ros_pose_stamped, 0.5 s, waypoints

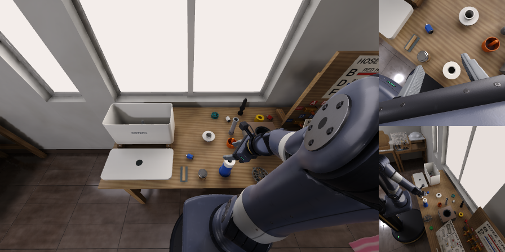R 333 -27 243, 34 39 -86, 78 -62 3, 73. Base. Camera 16 154 802, 63 0 -77, 0 -100 0
pose: {position: {x: 0.3328, y: -0.0271, z: 0.2430}, orientation: {x: -0.865, y: -0.423, z: -0.248, w: 0.101}}
gripper: {position: 0.0730}
base: {forward: 0.0000, left: 0.0000, turn_left: 0.000}

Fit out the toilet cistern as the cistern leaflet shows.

pose: {position: {x: 0.3200, y: -0.0570, z: 0.2097}, orientation: {x: -0.870, y: -0.414, z: -0.241, w: 0.115}}
